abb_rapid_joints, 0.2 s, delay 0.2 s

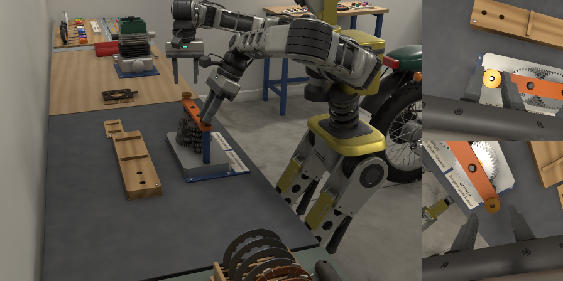R joints 100 32 -82 99 -79 102 -8, 430 -111 213, 0 0 -100, 97 -25 0, 48. L joints 120 35 -110 126 -103 75 94, 424 105 175, 50 2 -86, 3 -100 0, 27. Torso joints 372. Base. Camera 710 1248 648, -23 -88 -42, -97 26 -1
T_ROB_R: MoveAbsJ [100.5,32.1,-81.7,98.6,-79.0,102.3,-7.5], vmax, fine, tool0;
T_ROB_R: g_MoveTo 47.6;
T_ROB_L: MoveAbsJ [119.7,35.1,-110.2,126.5,-102.8,74.8,94.4], vmax, fine, tool0;
T_ROB_L: g_MoveTo 27.3;
Set_torso [372.3];
Set_base [0.0,0.0,0.0];

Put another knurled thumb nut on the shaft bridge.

T_ROB_L: MoveAbsJ [119.4,35.4,-110.3,126.5,-103.1,74.4,94.5], vmax, fine, tool0;
T_ROB_L: g_MoveTo 40.4;
